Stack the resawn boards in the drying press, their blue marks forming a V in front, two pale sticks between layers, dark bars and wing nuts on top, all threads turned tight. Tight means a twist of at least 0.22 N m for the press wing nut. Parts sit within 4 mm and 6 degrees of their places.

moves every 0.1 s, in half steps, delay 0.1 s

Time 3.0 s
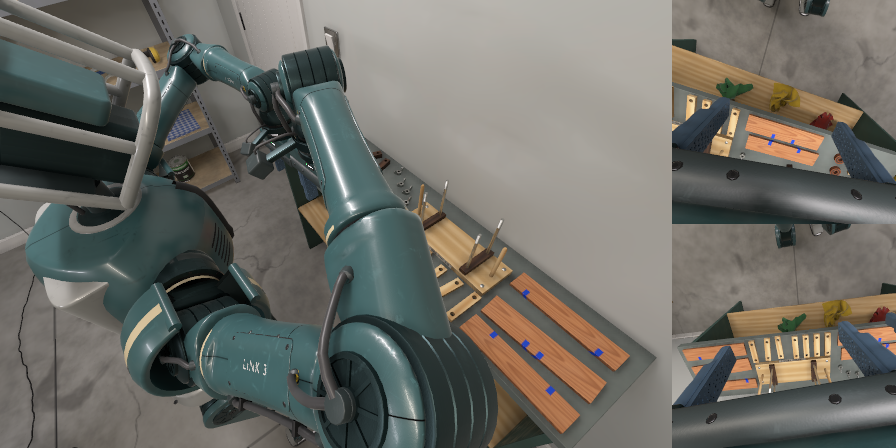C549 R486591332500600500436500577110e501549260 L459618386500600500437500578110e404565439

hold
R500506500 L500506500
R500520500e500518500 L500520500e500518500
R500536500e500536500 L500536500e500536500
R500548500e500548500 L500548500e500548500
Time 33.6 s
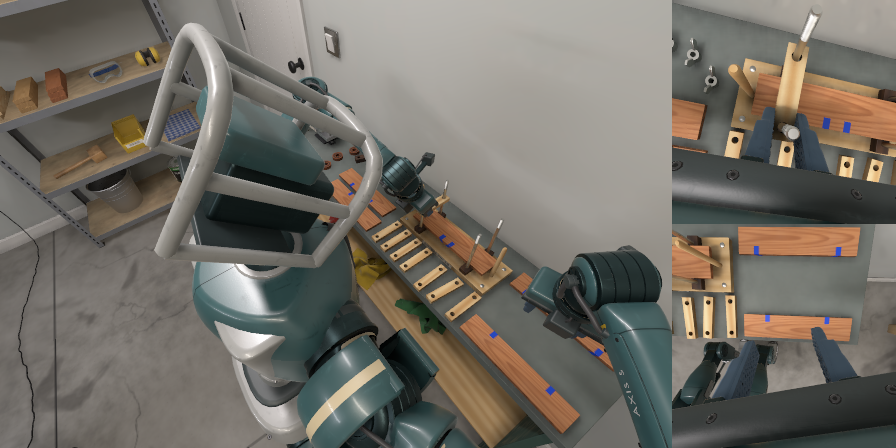C549 R573634302516597519574500433057e555593219 L540661392541587527553501415021e470595434

L500546500e514518495
L500528500e508514497
L500514500
hold
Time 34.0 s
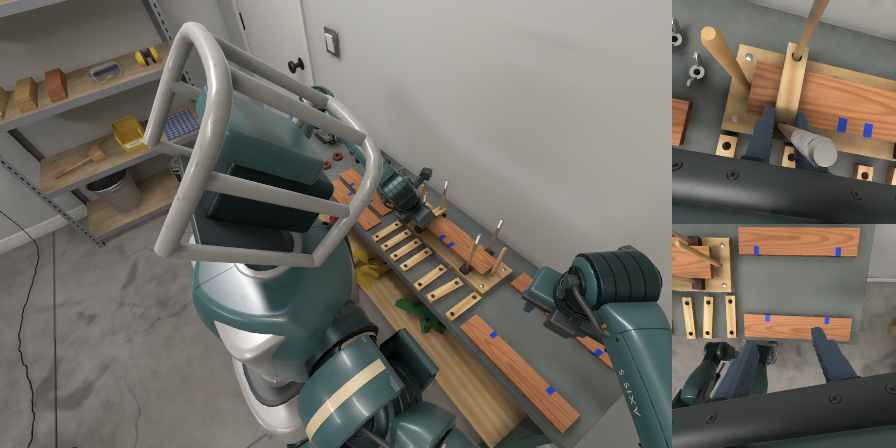C549 R573634302516597519574500433057e555593219 L540672392541587527553501415021e472600433

hold
R485498515502506496475 L498500500500498502513
R469500535503512494500e510472523 L498498500
R453508555507516491500e518462540 L494480497
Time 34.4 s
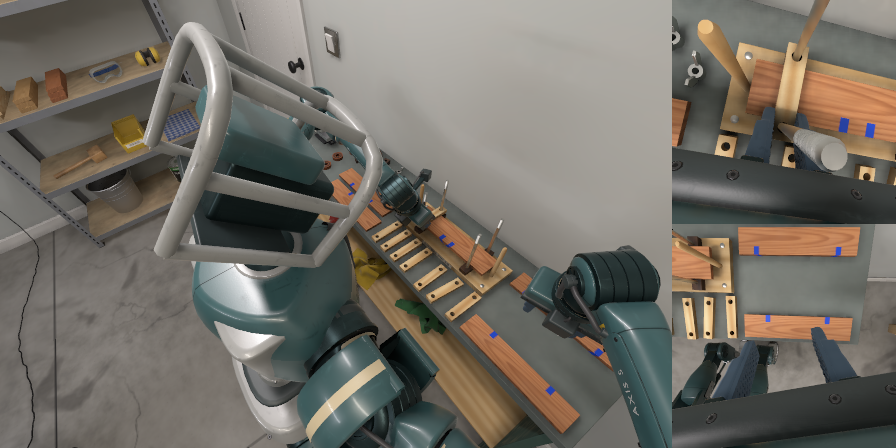C549 R572634303517597519573500432053e555592220 L540672392541587527553501415021e472600433

R442520568509518491500e526454558 L489458493
R436534570509518489500e531450577 L483432488
R436548568509520489500e533452597 L478414484
R440562564509518491500e533464611 L471406487498496500500
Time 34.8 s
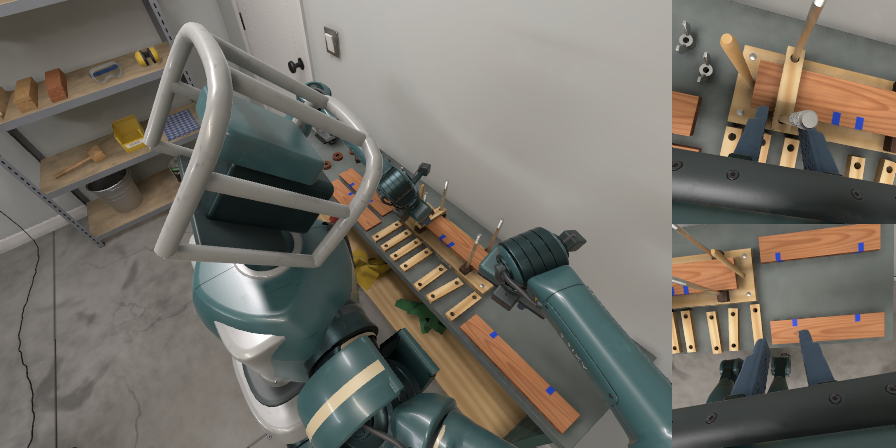C549 R561637317527594521564498423032e560583232 L538664391541587527554501416034e471595433

R446570561509518491500 L461412496496486502529
R451576557507516491500 L444444521489460507500
R453580553507516491500 L426480549481436512500
R456582548507514493500 L416512564475422512500e434510524
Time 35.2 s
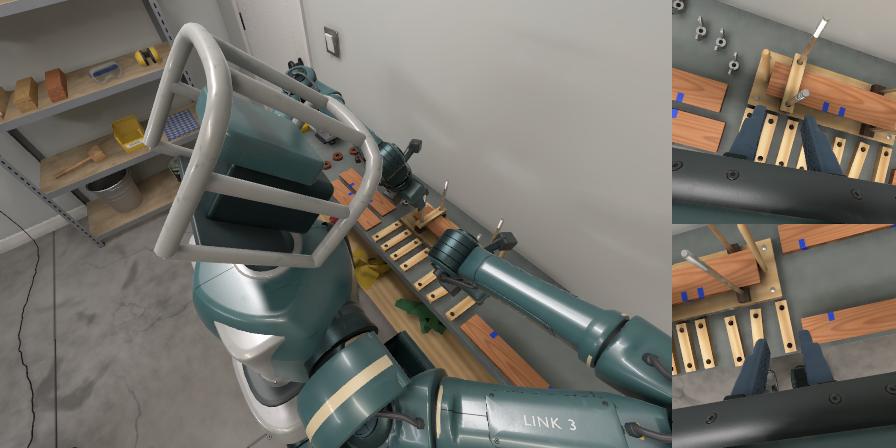C549 R550651330538590522554498416032e567577259 L529647391536589529564499423043e464587434

R460578544507512493500 L416528566475418510500
R469564533506510495500e496538603 L420536564475418508500
R478546522504506496500 L421542562474420506500
R489524511502504498500 L423548559474422502500
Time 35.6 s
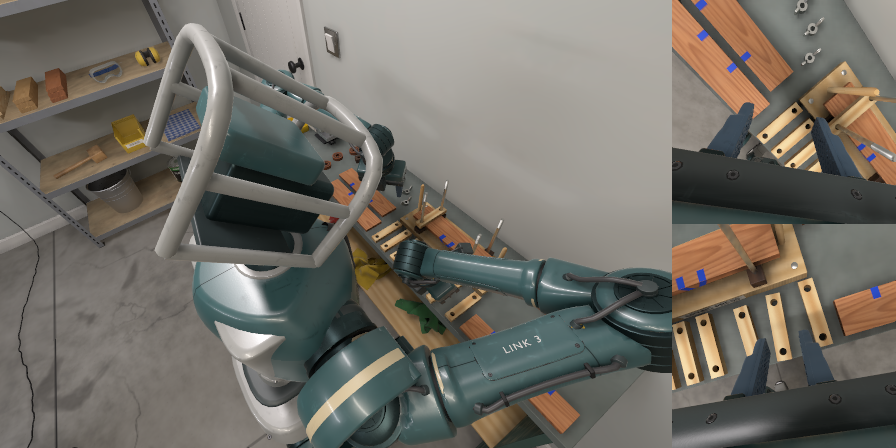C549 R542667339544587522546499411032e569585286 L513651405512596526596496472063e449591440

R496508502 L427552555474426500500
L434552550476430500500
L440548548478434500500
L453542539484448500500
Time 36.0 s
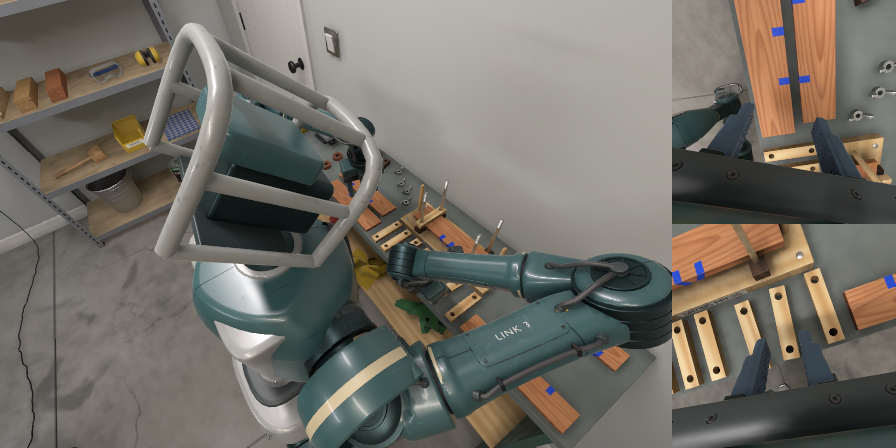C549 R541670340546586522545499411032e569587290 L498662417501600510596497527063e429601442

L466532527488464499500
L483516516494480499500
hold
L500500500
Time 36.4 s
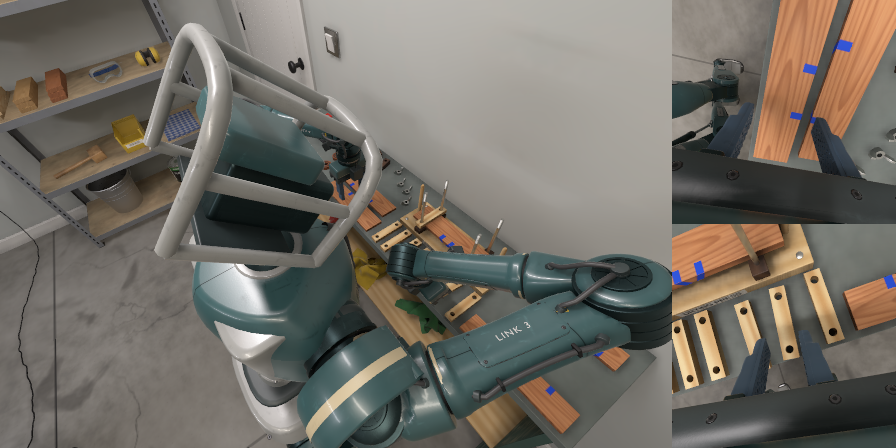C549 R541670340546586522545499411032e569587290 L490668423500600500584501554063e417605441

hold
R500504500
R500522500
R502542500498498500500
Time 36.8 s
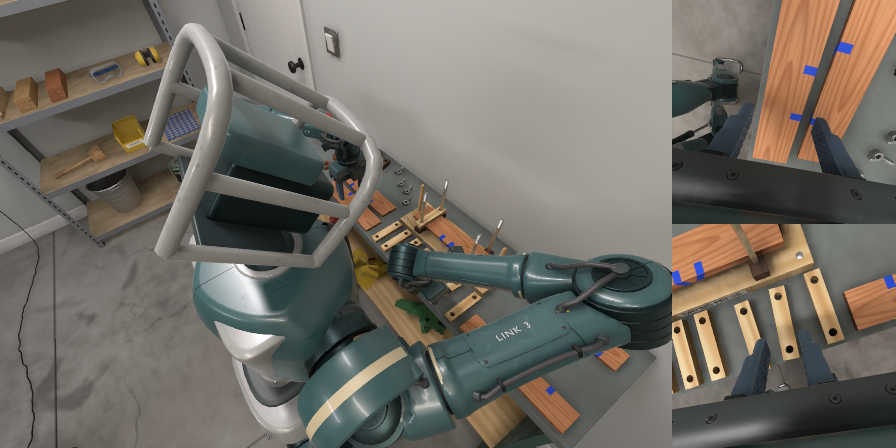C549 R541671340546586522545499411032e569587290 L490669423500600500584500554063e417605441

R502550498
R500546498
R498534500e500520516
R500524500
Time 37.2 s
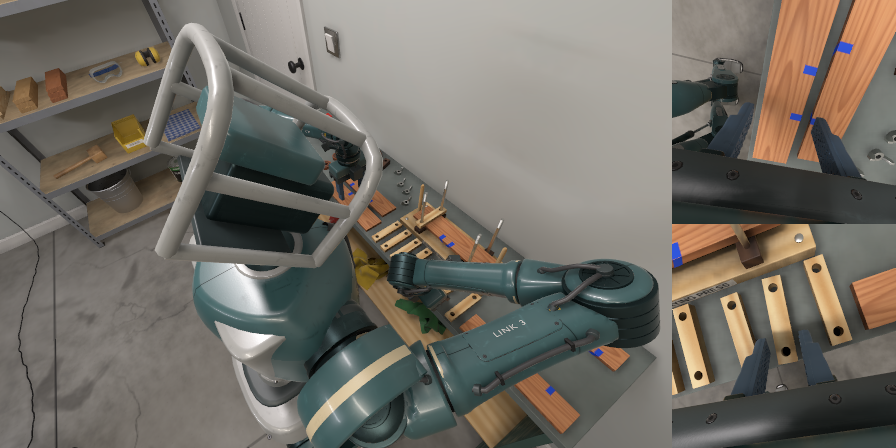C549 R541680340545587521546498411032e570594293 L490669423500600500584500554063e417605441

R500512500
hold
hold
R500498500500500500468
hold
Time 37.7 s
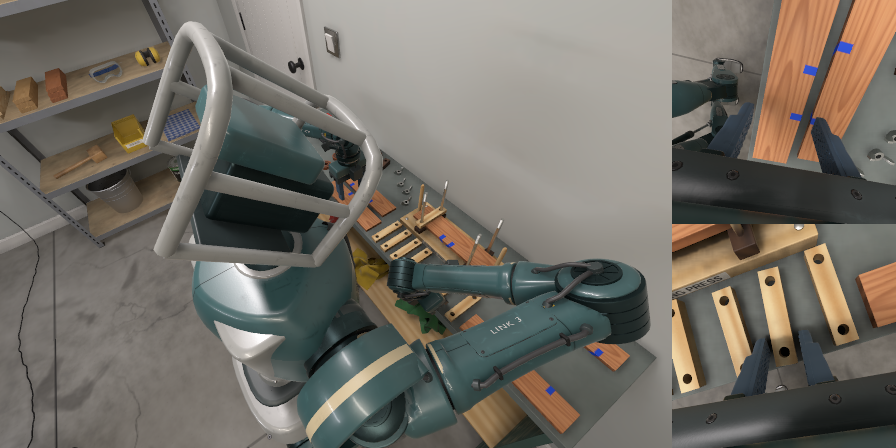C549 R541683340545587521546498411032e570596295 L490669423500600500584500554063e417605441

R500500500
hold
hold
hold
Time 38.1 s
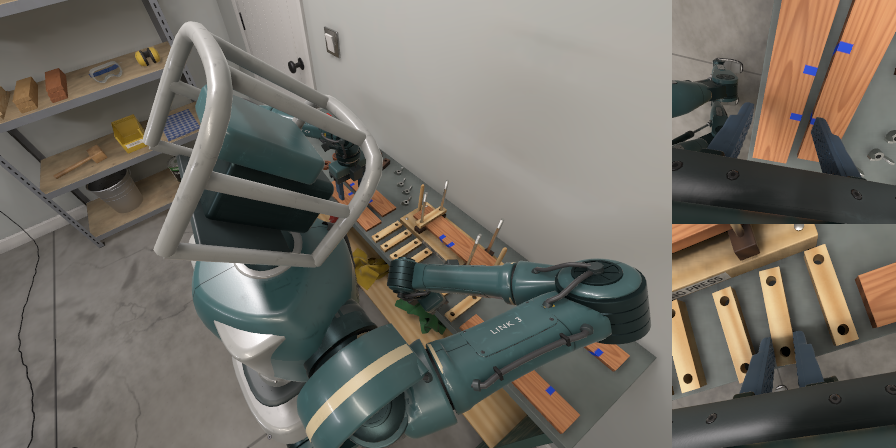C549 R541683340545587521546498411021e570596294 L490668423500600500584500554063e417605441

R500490500
R500472500
R500450500
R500434500e494450476
R500434500e492448477
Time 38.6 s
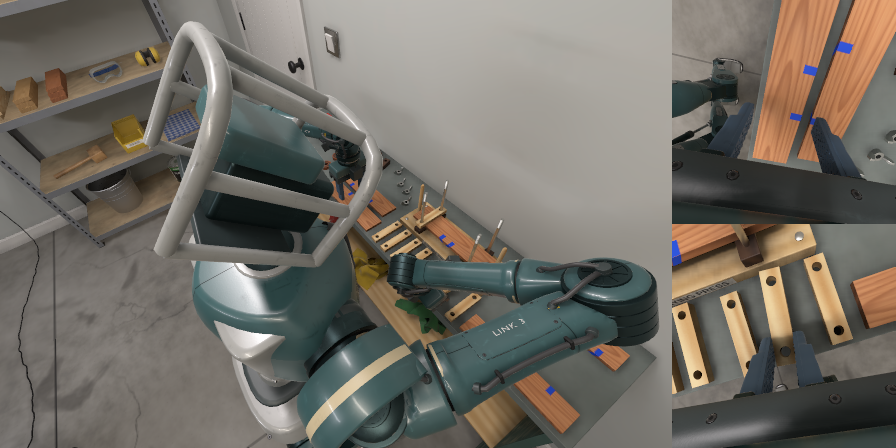C549 R541677340545587521546498411021e570592292 L490669423500600500584500554063e417605441

R500446500
R500464500
R500484500
hold
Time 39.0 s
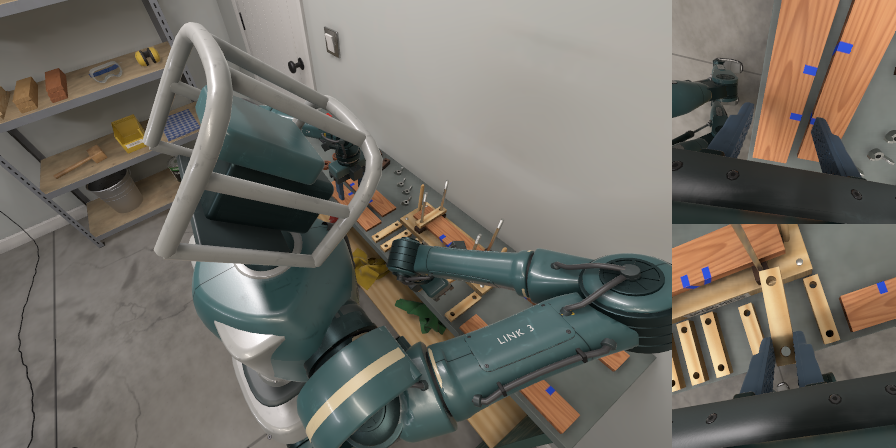C549 R541666340545587521545498411021e568584288 L490668423500600500584500554063e417605441

hold
R502476500
R500446500
R500416500e486446461
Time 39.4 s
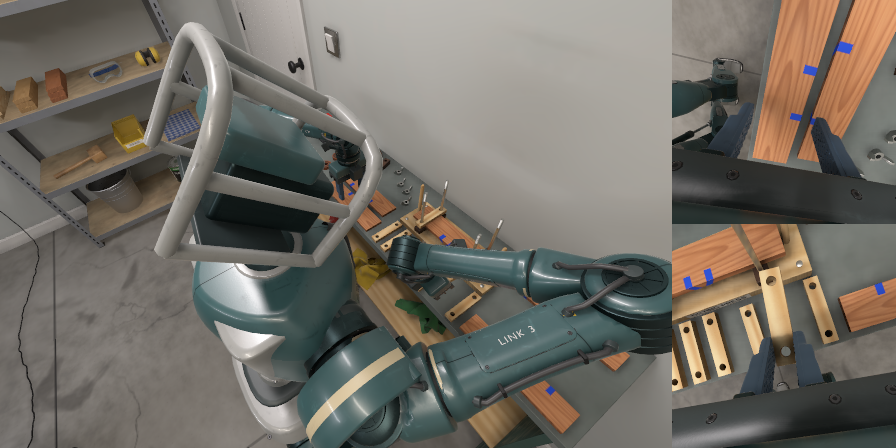C549 R541664340545587521545498411021e568582287 L490669423500600500584500554063e417605441

R502400502e480440454
R507392507500496500500e481446444
R517398514500494500500e485462445
R548432536500490500500e498490460
